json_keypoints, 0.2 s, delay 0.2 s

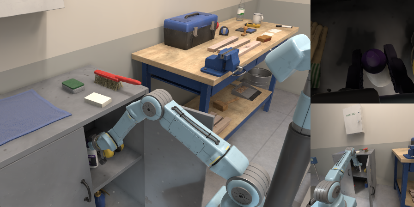R 802 128 640, 84 20 -51, 23 -97 -1, 29. Base. Camera -114 664 1467, 57 -65 -50, -75 -66 1
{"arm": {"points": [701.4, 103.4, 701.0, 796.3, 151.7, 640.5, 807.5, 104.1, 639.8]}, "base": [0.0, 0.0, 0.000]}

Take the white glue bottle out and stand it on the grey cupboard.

{"arm": {"points": [687.0, 106.8, 718.1, 782.6, 151.7, 657.7, 792.1, 112.6, 657.1]}, "base": [0.0, -0.1, 0.000]}
